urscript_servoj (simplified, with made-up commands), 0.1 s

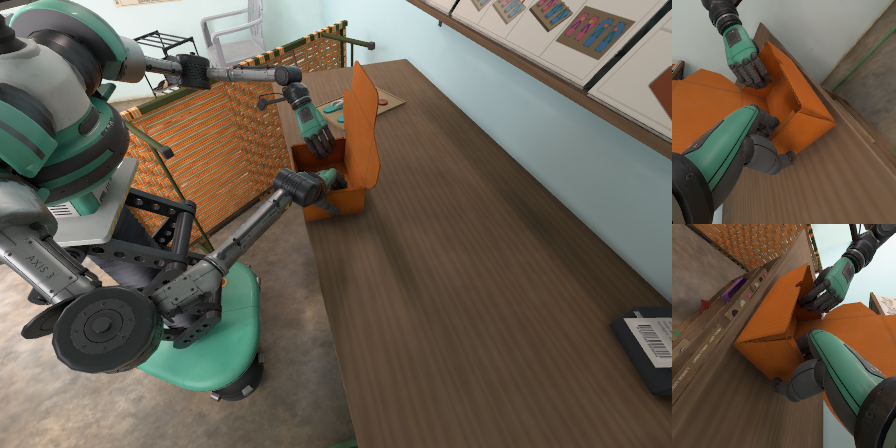R joints 58 47 -63 100 74 -43 -55, 559 -88 838, 50 2 -87, 4 100 5, 19, tips 15 27 124, 21 60 126, 4 62 125, -12 64 121, -27 64 109. L joints 54 45 -50 93 82 -60 -63, 558 131 844, 33 -1 -94, -3 100 -2, 15, tips 15 -31 124, 21 -60 126, 4 -62 125, -12 -63 121, -28 -65 109. Torso joints 232. Base. Camera 476 -617 1369, 10 66 -75, 98 -20 -4
right: servoj([1.0128, 0.8241, -1.0987, 1.7505, 1.2875, -0.7436, -0.9605])
right: rq_move(204)
right: set_thumb([0.015, 0.027, 0.124])
right: set_index([0.021, 0.060, 0.126])
right: set_middle([0.004, 0.062, 0.125])
right: set_ring([-0.012, 0.064, 0.121])
right: set_little([-0.027, 0.064, 0.109])
left: servoj([0.9453, 0.7780, -0.8760, 1.6302, 1.4359, -1.0507, -1.1012])
left: rq_move(215)
left: set_thumb([0.015, -0.031, 0.124])
left: set_index([0.021, -0.060, 0.126])
left: set_middle([0.004, -0.062, 0.125])
left: set_ring([-0.012, -0.063, 0.121])
left: set_little([-0.028, -0.065, 0.109])
set_torso([0.232])
set_base([0.000, 0.000, 0.0000])

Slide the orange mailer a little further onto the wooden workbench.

right: servoj([1.0175, 0.8138, -1.0986, 1.7274, 1.3099, -0.7456, -0.9923])
right: rq_move(227)
right: set_thumb([0.015, 0.031, 0.124])
right: set_index([0.021, 0.054, 0.125])
right: set_middle([0.004, 0.057, 0.125])
right: set_ring([-0.012, 0.060, 0.121])
right: set_little([-0.027, 0.059, 0.109])
left: servoj([0.9498, 0.7712, -0.8763, 1.6177, 1.4372, -1.0529, -1.1074])
left: rq_move(240)
left: set_thumb([0.015, -0.036, 0.124])
left: set_index([0.021, -0.053, 0.126])
left: set_middle([0.004, -0.057, 0.125])
left: set_ring([-0.012, -0.058, 0.121])
left: set_little([-0.028, -0.060, 0.109])
